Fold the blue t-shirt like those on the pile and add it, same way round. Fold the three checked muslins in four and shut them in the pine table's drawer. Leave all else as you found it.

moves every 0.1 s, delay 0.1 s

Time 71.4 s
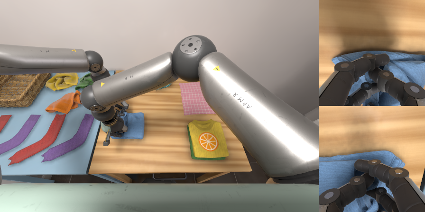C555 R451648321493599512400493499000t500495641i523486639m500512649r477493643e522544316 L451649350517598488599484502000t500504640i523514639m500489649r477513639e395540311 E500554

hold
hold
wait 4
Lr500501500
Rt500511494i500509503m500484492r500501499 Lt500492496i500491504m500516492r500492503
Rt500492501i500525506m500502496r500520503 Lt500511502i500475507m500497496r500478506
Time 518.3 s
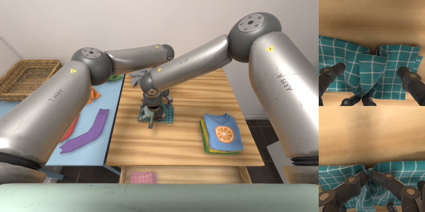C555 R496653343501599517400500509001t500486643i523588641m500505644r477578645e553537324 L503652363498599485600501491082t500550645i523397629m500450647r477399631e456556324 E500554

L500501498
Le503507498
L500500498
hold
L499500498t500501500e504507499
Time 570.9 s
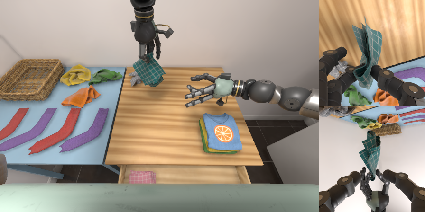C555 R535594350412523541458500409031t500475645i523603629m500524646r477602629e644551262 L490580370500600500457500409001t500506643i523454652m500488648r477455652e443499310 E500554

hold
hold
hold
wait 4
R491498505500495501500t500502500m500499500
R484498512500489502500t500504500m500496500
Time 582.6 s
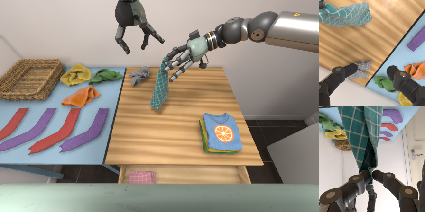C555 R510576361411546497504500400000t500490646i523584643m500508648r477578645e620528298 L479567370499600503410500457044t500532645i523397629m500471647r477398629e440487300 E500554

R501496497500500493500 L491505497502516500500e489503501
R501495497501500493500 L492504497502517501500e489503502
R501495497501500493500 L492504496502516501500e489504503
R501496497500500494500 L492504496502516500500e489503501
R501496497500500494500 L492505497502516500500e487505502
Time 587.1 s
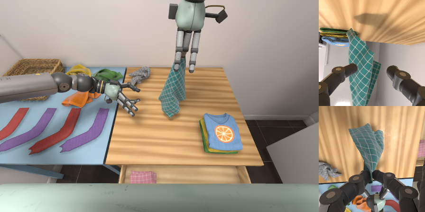C555 R521562353494600500500500400000t500490646i523584643m500508648r477578645e574481291 L474621357590542508491499600044t500532645i523397629m500471647r477398629e373551290 E500554

hold
hold
hold
hold
hold
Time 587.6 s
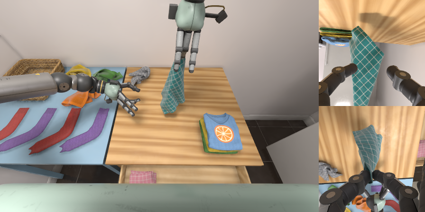C555 R520562353494600500500500400000t500490646i523584643m500508648r477578645e574481291 L474621357590542509491499600044t500532645i523397629m500471647r477398629e373551290 E500554

hold
hold
hold
hold
hold
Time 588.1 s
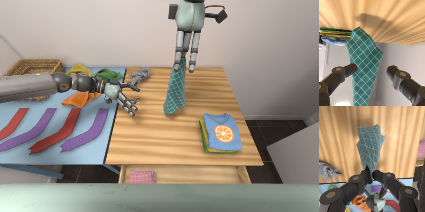C555 R520562353494600500500500400000t500490646i523584643m500508648r477578645e574481291 L474620357590543509491499600044t500532645i523397629m500471647r477398629e373551290 E500554

R503500498 L503499500
hold
L502499499
hold
hold
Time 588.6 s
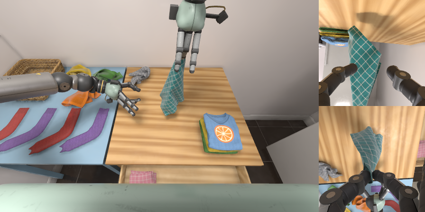C555 R521563353494600500501500400000t500490646i523584643m500508648r477578645e574481291 L475620357590543509491499600044t500532645i523397629m500471647r477398629e373551291 E500554

hold
hold
hold
hold
hold
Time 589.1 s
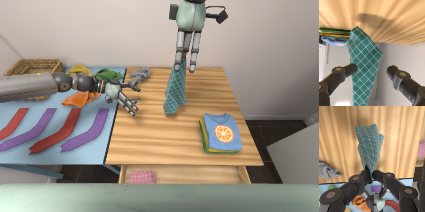C555 R521563353494600500500500400000t500490646i523584643m500508648r477578645e574481291 L475620357590543509491499600044t500532645i523397629m500471647r477398629e373551291 E500554

hold
hold
hold
hold
hold
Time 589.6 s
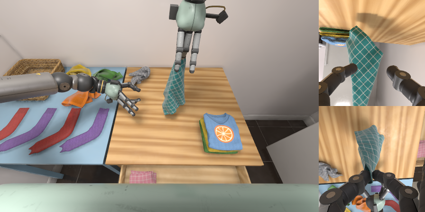C555 R521563353494600500500500400000t500490646i523584643m500508648r477578645e574481291 L475620357590543509491499600044t500532645i523397629m500471647r477398629e373551291 E500554

hold
hold
hold
hold
hold
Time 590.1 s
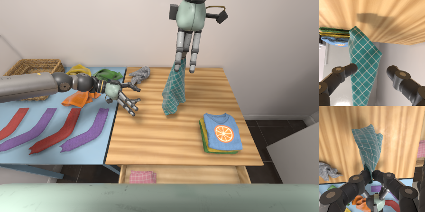C555 R521563353494600500500500400000t500490646i523584643m500508648r477578645e574481291 L475620357590543509491499600044t500532645i523397629m500471647r477398629e373551291 E500554

hold
hold
hold
hold
hold
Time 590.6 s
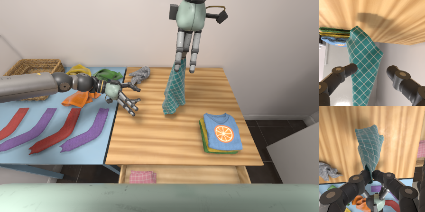C555 R521563353494600500500500400000t500490646i523584643m500508648r477578645e574481291 L475620357590543509491499600044t500532645i523397629m500471647r477398629e373551291 E500554

hold
hold
hold
hold
hold
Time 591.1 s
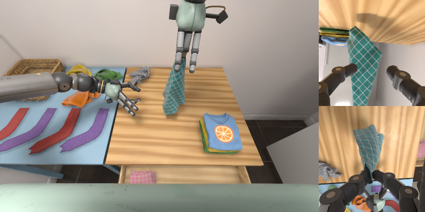C555 R521563353494600500500500400000t500490646i523584643m500508648r477578645e574481291 L475620357590543509491499600044t500532645i523397629m500471647r477398629e373551291 E500554

hold
hold
hold
hold
hold
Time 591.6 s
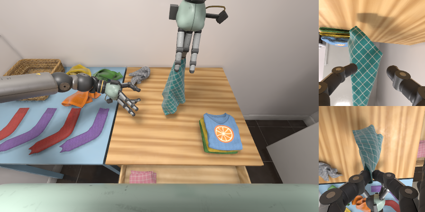C555 R521563353494600500500500400000t500490646i523584643m500508648r477578645e574481291 L475620357590543509491499600044t500532645i523397629m500471647r477398629e373551291 E500554

hold
hold
hold
hold
hold
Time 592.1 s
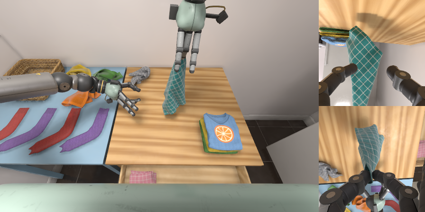C555 R521563353494600500500500400000t500490646i523584643m500508648r477578645e574481291 L475620357590543509491499600044t500532645i523397629m500471647r477398629e373551291 E500554

hold
hold
hold
hold
hold
hold
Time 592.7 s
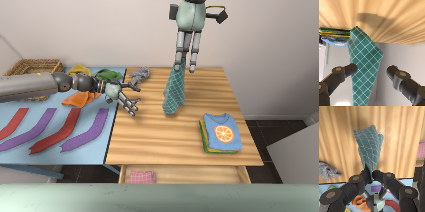C555 R521563353494600500500500400000t500490646i523584643m500508648r477578645e574481291 L475620357590543509491499600044t500532645i523397629m500471647r477398629e373551291 E500554

hold
hold
hold
hold
R501499499501494499500e497502503
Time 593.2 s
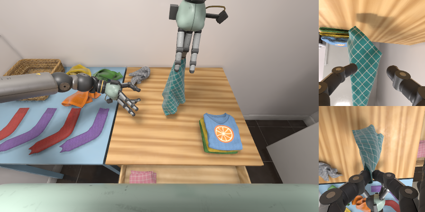C555 R521563353494600500500500400000t500490646i523584643m500508648r477578645e574481291 L475620357590543509491499600044t500532645i523397629m500471647r477398629e373551291 E500554

R501499499501488499500 L502499499500501499500
R501499499500485499500e494501503
R501499498501485498500 L502500499500501499500
R501500498501485498500e494501503
R501499498501485499500 L502500498500501499500
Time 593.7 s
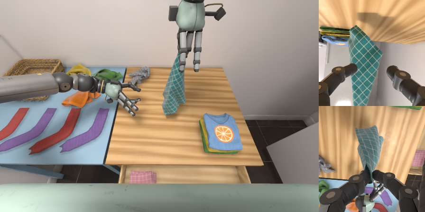C555 R521563353496600500521500402000t500490646i523584643m500508648r477578645e572481291 L475621357591541507492500600044t500532645i523397629m500471647r477398629e373551291 E500554

R501500499500485499500 L503499499500502499500
R501499499500485498500e492501502 L503499499
R501499499501486498500 L502499499500501500500
R501500499501486499500e497503504 L501500499500501499500
R501499498501485499500 L502500499500501499500
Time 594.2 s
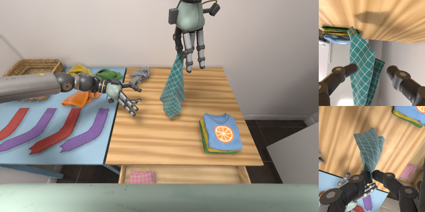C555 R521563353499600499545500411000t500490646i523584643m500508648r477578645e570481291 L476621357591540505494500600044t500532645i523397629m500471647r477398629e374552292 E500554

R501499498500485500500
R501499498500485500500 L502498499500501499500
R501500499500486500500e498503503 L502499499
R502500499500486500500e500505506 L502499499500501499500
R502499499500485500500 L502499499500502500500
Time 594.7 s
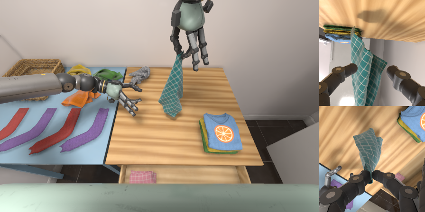C555 R521563353500600500571500429000t500490646i523584643m500508648r477578645e569481291 L476621357592538503496500600044t500532645i523397629m500471647r477398629e375553293 E500554

R501499499500485500500 L502499499500502500500
R501499498500485500500 L502500499500501499500
R501499498501485500500e500502503 L502500499
R501499499501485500500 L502499499500501499500
R501500499500486500500 L502499499
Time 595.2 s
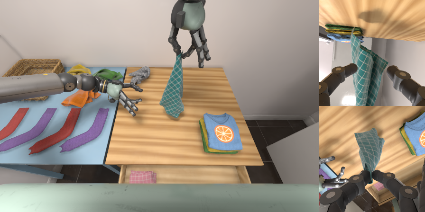C555 R521562353500600500588500452000t500490646i523584643m500508648r477578645e569481291 L477621357593537501499500600044t500532645i523397629m500471647r477398629e376553294 E500554

R501500499500485500500 L502499499500501500500
R501499498500485500500e499501502 L502499499501501499500
R502499498500486500500 L502499499501501499500
R502499499500486500500e501505505
R501499499500485500500 L502499500500501500500
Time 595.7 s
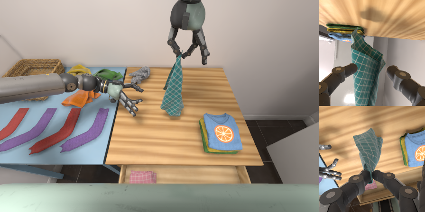C555 R521563353500600500598500479000t500490646i523584643m500508648r477578645e569480291 L478621357593536499501500600044t500532645i523397629m500471647r477398629e376554295 E500554

R501500499500485501500 L502499499500502499500
R501499498500486500500 L502499499
R501499498500492500500
hold
hold
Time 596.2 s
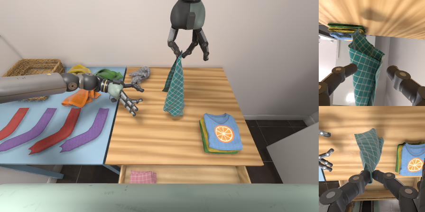C555 R521562353500600500600500503000t500490646i523584643m500508648r477578645e569480291 L478621357594535498503500600044t500532645i523397629m500471647r477398629e377554296 E500554

R502500499500500500500
hold
hold
R501499498500495500500
R501499498500489500500 L502499499500501499500
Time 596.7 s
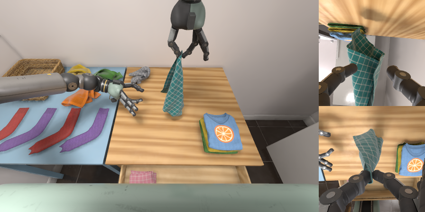C555 R521563353500600500600500503000t500490646i523584643m500508648r477578645e569480291 L478621357594535498503500600044t500532645i523397629m500471647r477398629e377554296 E500554

R501499499500486500500e500503504
R501499499500485500500 L502500499500501500500
R502500499500485500500 L502500499500501500500
R501499498500485500500 L502500499500501499500
R501499498500486500500e499502502 L502499499500501499500
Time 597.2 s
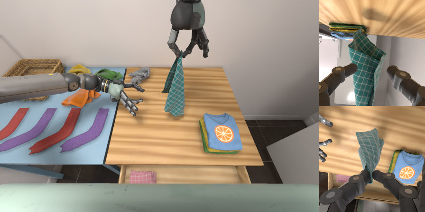C555 R521563353500600500596500529000t500490646i523584643m500508648r477578645e569480291 L478621357594534496504500600044t500532645i523397629m500471647r477398629e378555297 E500554

R501499499500486500500e501504505 L502499498500501499500
R501499499500485500500 L502499499500501499500
R501500499500485501500 L502500500
R501500498500485501500 L502500499500501500500
R502499498500486500500 L502499498500502499500
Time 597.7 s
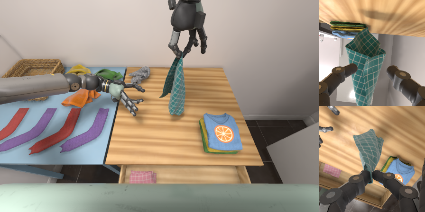C555 R521563353500600500584500554000t500490646i523584643m500508648r477578645e569480291 L479622357595532494506500600044t500532645i523397629m500471647r477398629e379556297 E500554

R501499499501486500500 L502499499
R501499499501485500500 L502499499500501499500
R501499499500489500500 L502499499
hold
hold
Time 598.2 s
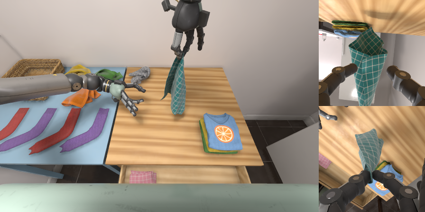C555 R521563353500600501568500573000t500490646i523584643m500508648r477578645e568479289 L480622357595531492508500600044t500532645i523397629m500471647r477398629e380557298 E500554

hold
hold
hold
hold
hold
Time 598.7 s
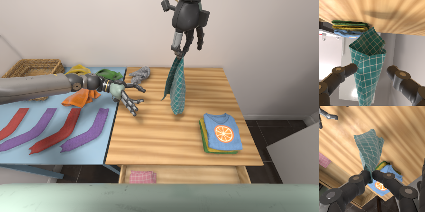C555 R521563353500600500567500574000t500490646i523584643m500508648r477578645e568479289 L480622357595531492508500600044t500532645i523397629m500471647r477398629e380557298 E500554

hold
hold
hold
hold
hold
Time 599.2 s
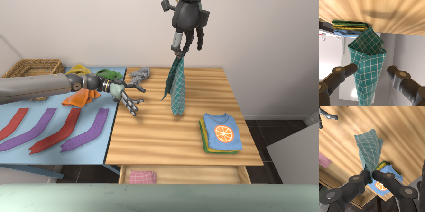C555 R521563353500600500567500574000t500490646i523584643m500508648r477578645e568479289 L480622357595531492508500600044t500532645i523397629m500471647r477398629e380557298 E500554

hold
hold
hold
hold
L505498493501495499500t500497500m500503500
L509496487503490499500t500494500m500505500
